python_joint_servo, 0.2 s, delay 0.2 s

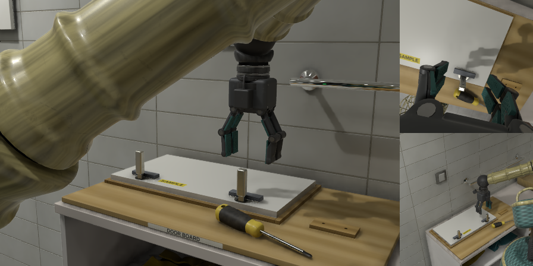R joints 150 49 30 113 -59 -71 44, 653 -332 126, 1 0 -100, -9 -100 0, 83. Torso joints 467. Camera -139 -635 344, 87 46 -21, 47 -88 0
arm.servo_j([2.626, 0.851, 0.529, 1.975, -1.034, -1.244, 0.776])
arm.gripper.move(0.083)
torso.move(0.467)

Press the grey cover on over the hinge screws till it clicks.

arm.servo_j([2.663, 0.843, 0.548, 1.948, -0.991, -1.301, 0.758])
